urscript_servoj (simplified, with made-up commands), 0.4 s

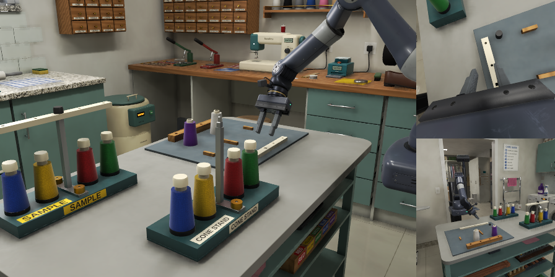R joints 5 51 81 42 59 -121, 554 86 898, 0 57 -82, 100 0 0, 39. Torso joints 522. Base. Camera -32 1207 1274, 56 -77 -31, -81 -59 -1
servoj([0.0859, 0.8960, 1.4075, 0.7295, 1.0343, -2.1090])
rq_move(164)
set_torso([0.522])
set_base([0.000, 0.000, 0.0000])

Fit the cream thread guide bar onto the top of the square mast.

servoj([0.1544, 1.0063, 1.3177, 0.6894, 1.0477, -2.1664])
